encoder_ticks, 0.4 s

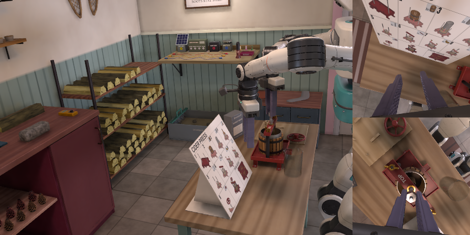R joints 76 30 -82 114 -101 96 45, 378 -86 872, 0 0 -100, -61 80 0, 20. L joints 113 49 -123 111 -81 70 -104, 430 241 886, 0 0 -100, 34 -94 0, 41. Torso joints 345. Base. Camera 266 1380 1445, 33 -87 -36, -94 -32 -9
2913,2391,1115,3346,904,3136,2562,20,3331,2605,644,3306,1125,2847,860,41,345,0,0,2048

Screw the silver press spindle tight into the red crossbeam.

2879,2387,1151,3347,882,3163,3112,16,3331,2605,644,3306,1125,2847,860,41,345,0,0,2048
